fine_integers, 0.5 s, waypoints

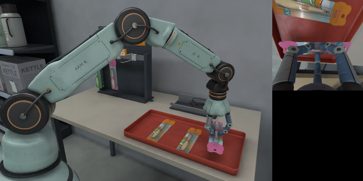R 436 -426 69, 6 -3 -100, 94 -34 7, 22, tips 0 -19 146, 14 6 145, -20 11 147. Base. Camera -281 -535 493, 78 53 -34, 55 -83 -3
43563,-42601,6870,25231,17701,498,2157,0,-1852,14551,1390,631,14541,-1966,1108,14664,0,0,0

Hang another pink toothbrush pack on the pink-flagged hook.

44262,-26932,9880,17627,22227,1008,753,0,-1687,14533,1047,606,14434,-1384,798,14477,-4,-2,0
